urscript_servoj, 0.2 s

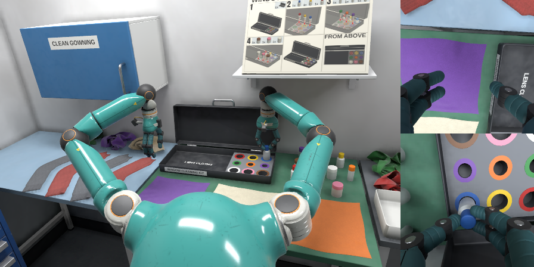R joints 135 61 -75 67 101 -105 -39, 630 -216 93, 0 1 -100, 22 98 1, 11, tips 0 -16 145, 12 12 146, -12 13 147. L joints 153 82 -83 101 -60 108 43, 473 237 168, 0 0 -100, 98 -22 0, 59, tips 0 39 145, 12 -38 147, -12 -37 146. Torso joints 262. Base. Camera -530 -111 698, 90 14 -42, 12 -99 -8
servoj([2.3482, 1.0618, -1.3032, 1.1713, 1.7634, -1.8381, -0.6802]) # right
rq_move(232) # right
set_thumb([0.000, -0.016, 0.145]) # right
set_index([0.012, 0.012, 0.146]) # right
set_middle([-0.012, 0.013, 0.147]) # right
servoj([2.6686, 1.4298, -1.4541, 1.7641, -1.0530, 1.8776, 0.7559]) # left
rq_move(135) # left
set_thumb([0.000, 0.039, 0.145]) # left
set_index([0.012, -0.038, 0.147]) # left
set_middle([-0.012, -0.037, 0.146]) # left
set_torso([0.262])
set_base([0.000, 0.000, 0.0000])

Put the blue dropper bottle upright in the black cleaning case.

servoj([2.3349, 1.0663, -1.3013, 1.1854, 1.7601, -1.8267, -0.6748]) # right
rq_move(255) # right
set_thumb([0.000, -0.009, 0.142]) # right
set_index([0.012, 0.007, 0.145]) # right
set_middle([-0.012, 0.007, 0.144]) # right
rq_move(134) # left
